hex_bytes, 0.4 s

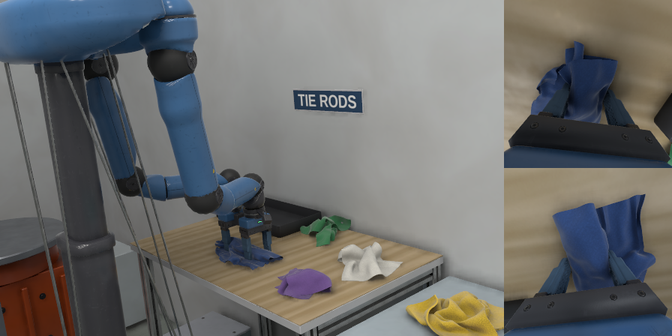R -44 670 1779, 0 100 0, -80 0 -60, 68. L -115 670 1871, 0 100 0, 79 0 61, 63. Base. Camera 1544, -2 22 98, 100 9 0

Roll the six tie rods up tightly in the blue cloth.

80C81E80380080080060E8017E37FE80080080070B800800800
